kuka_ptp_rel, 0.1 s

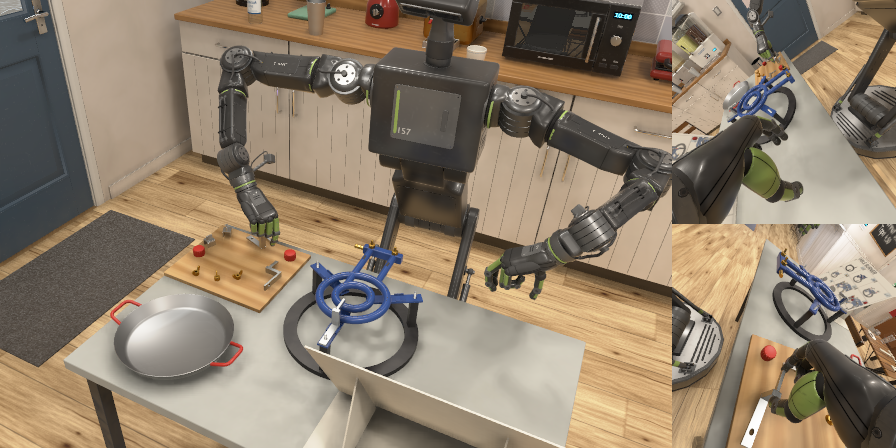R joints 40 91 -73 115 114 -35 -64, 314 -334 63, 0 0 -100, 43 90 0, 25, tips 15 19 124, 16 74 125, 6 44 67, -10 40 59, -21 40 53. L joints 64 72 -68 100 117 -75 -68, 395 298 166, -4 -1 -100, -1 100 -1, 66, tips 15 -6 124, 23 -87 125, 6 -87 125, -10 -40 66, -22 -39 60. Torso joints 417. Base. Camera 1446 280 967, -78 -29 -56, -37 93 3

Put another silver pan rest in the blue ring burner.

R: PTP_REL {A1 1.12, A2 0.09, A3 1.63, A4 1.76, A5 -2.36, A6 -1.75, A7 4.35}
R: GRIP(10.0)
R: SET_middle({middle_x 0.0, middle_y 0.0, middle_z -1.6})
R: SET_little({little_x -0.2, little_y 0.6, little_z -1.5})
L: GRIP(66.4)
